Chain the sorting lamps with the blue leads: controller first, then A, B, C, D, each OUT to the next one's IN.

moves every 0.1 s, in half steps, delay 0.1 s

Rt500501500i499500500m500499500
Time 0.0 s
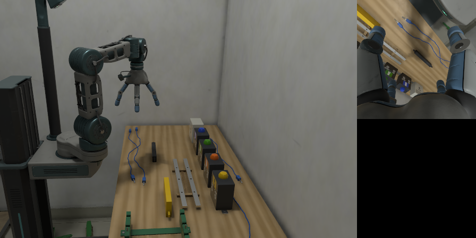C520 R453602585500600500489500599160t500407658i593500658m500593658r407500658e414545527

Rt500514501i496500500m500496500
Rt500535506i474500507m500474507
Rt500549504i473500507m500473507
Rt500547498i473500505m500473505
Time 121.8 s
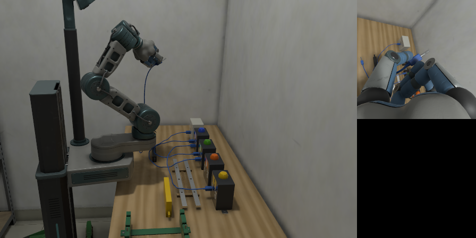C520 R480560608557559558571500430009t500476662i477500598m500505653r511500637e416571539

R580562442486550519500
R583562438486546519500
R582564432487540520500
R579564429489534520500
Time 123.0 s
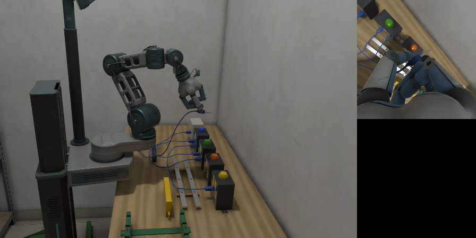C520 R527605559547588505508502400009t500476662i477500598m500505653r511500637e434555582

R529578404495538503500
R523578405496542499500
R519576404497544497500
R517578403497542497500
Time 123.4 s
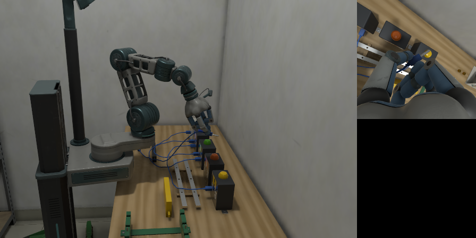C520 R533622537544589491478501402009t500476662i477500598m500504653r511500637e443549577

R512582406497540497500
R507584411497536497500e574480463
R495592419497526497500e582486463
R483598429497516497500e578496454
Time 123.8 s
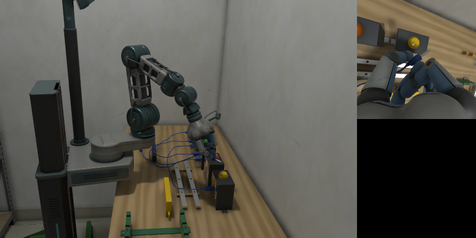C520 R534641518541589479454500411009t500476662i477500598m500504653r511500637e459545569

R463604443497500497500e564506442
R450604458498484498500e546516428
R453592473498468498500e531526415
R467574483498456498500e513532413
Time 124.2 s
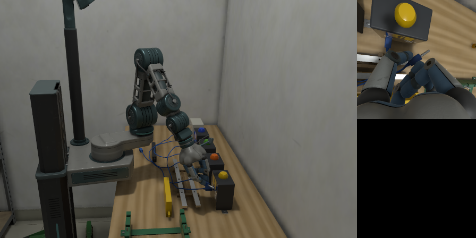C520 R525663508544588483463500407009t500476662i477500598m500504653r511500637e470548553

R484550490498452498500e503532429
R496528499500450500500
R502518502500450500500
R506516501500452500500
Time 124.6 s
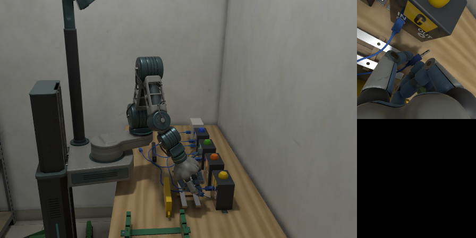C520 R523671507548588500499500400009t500476662i477500598m500504653r511500637e471554539

R505516503500452500500
R505514505500452500500
R505512503502458500500
R504510501502468500500
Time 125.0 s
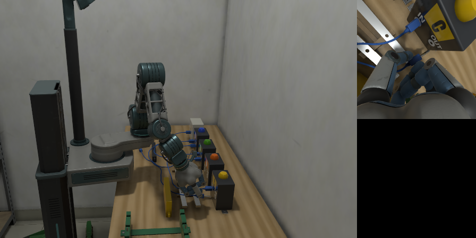C520 R525674509545588518536501407009t500476662i477500598m500504653r511500637e474558530

R502506500500482500500
hold
hold
hold
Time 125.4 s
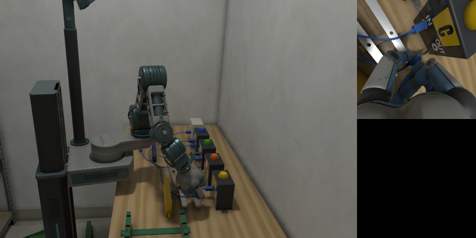C520 R525675509544588520541501409009t500476662i477500598m500504653r511500637e475559528

R510500500500500500500
R520500500
R526500502
R524500501
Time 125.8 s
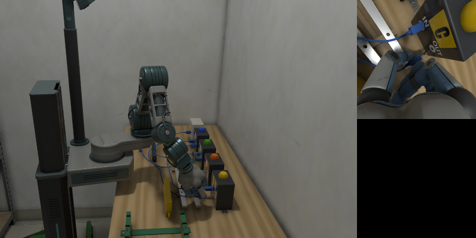C520 R528675509544588520541501409009t500476662i477500598m500504653r511500637e476560528

R520500502
R518500502
R516500501
R514500501
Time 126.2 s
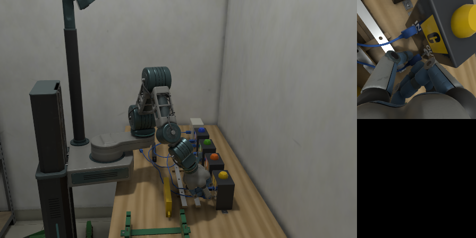C520 R532675509543588520541501409009t500476662i477500598m500504653r511500637e479561528

R516500501
R518500502
Rm500497499
Rm500496499
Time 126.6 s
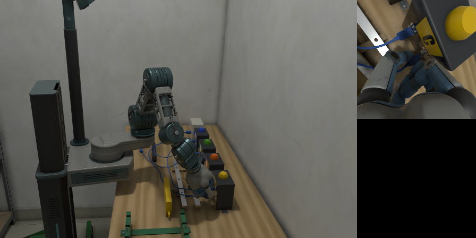C520 R534675509543588520541501409009t500475663i477500598m500503652r512500636e480561528

R505498503500498498500m500494499
Rm500491497
Rm500489495
Rt500494499m500504501
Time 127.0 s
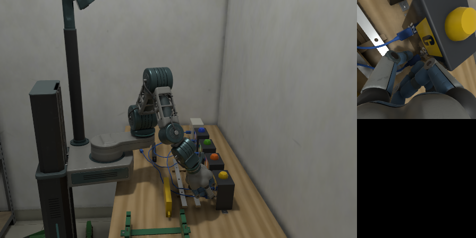C520 R534675509544588521541501409010t500476663i477500598m500504654r511500637e480561528

Rt500483498m500511500
Rt500483496
Rt500488499m500511500
Rt500506500m500515503
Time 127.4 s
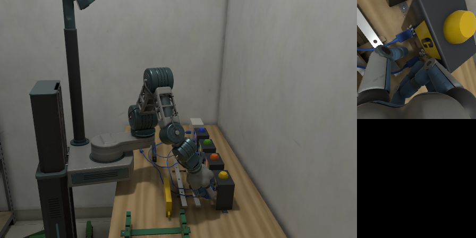C520 R535675510544587521542501409037t500459660i477500598m500515654r511500638e480561528

R500500498t500513500m500510503
Rt500514498
Rt500509498
Rt500505498
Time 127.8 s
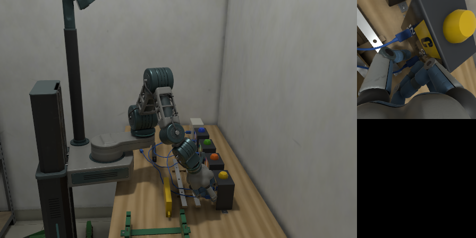C520 R535675510544587521542501409032t500473659i477500598m500524657r510500638e480561528

Rt500503499
Rt500504498
Rt500505498
hold
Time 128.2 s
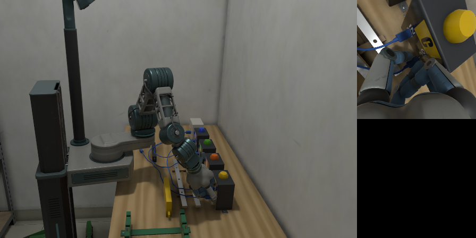C520 R535675510544587521542501409029t500477657i477500598m500524657r510500638e480561528

hold
Rt500502499
R498500500500502500500t500501500
R490502500500512500500t500499500
R481502504500524500500t500498501
